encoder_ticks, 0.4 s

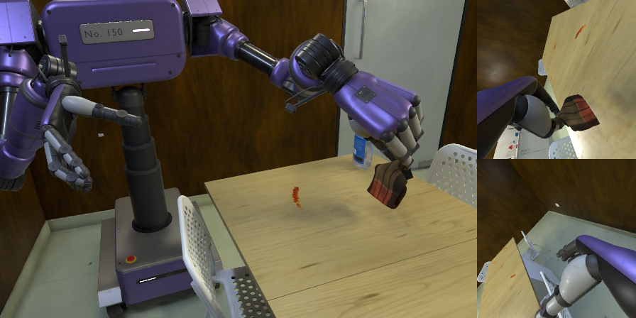R joints 35 15 -35 132 4 -95 125, 757 -70 977, 55 73 -39, 64 -68 -37, 168, tips 26 -19 216, 37 182 218, 7 183 219, -22 184 213, -49 181 180. L joints 62 36 -38 82 12 -86 6, 980 620 895, 1 60 -80, -100 0 -2, 0, tips 25 -68 216, 28 -97 218, 11 -78 109, -18 -75 98, -39 -73 89. Torso joints 368. Camera 1632 -2 1272, -88 26 -40, 31 95 -6
2450,2217,1653,3549,2090,969,3468,168,26,-19,216,37,182,218,7,183,219,-22,184,213,-49,181,180,2754,2456,1613,2978,2182,1070,2122,0,25,-68,216,28,-97,218,11,-78,109,-18,-75,98,-39,-73,89,368

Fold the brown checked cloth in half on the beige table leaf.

2449,2218,1654,3549,2093,971,3468,168,26,-18,216,37,182,218,7,183,219,-22,184,213,-49,181,180,2784,2423,1603,2945,2167,1067,2118,0,29,-97,205,33,-69,206,11,-79,110,-18,-76,98,-38,-73,89,367
